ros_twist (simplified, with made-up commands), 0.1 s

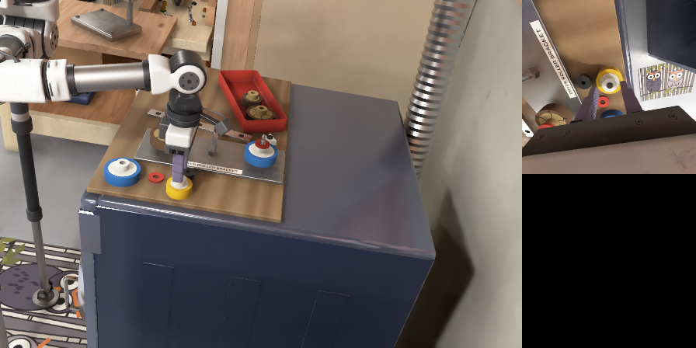R 653 -287 70, 0 0 -100, -2 -100 0, 40. Base. Camera 784 -1221 773, 3 81 -59, 99 7 15

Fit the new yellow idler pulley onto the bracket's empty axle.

twist: {linear: {x: -0.001, y: -0.001, z: -0.073}, angular: {x: 0.00, y: 0.00, z: 0.00}}
gripper: {position: 0.040}
cmd_vel: {linear: {x: 0.000, y: 0.000}, angular: {z: 0.00}}
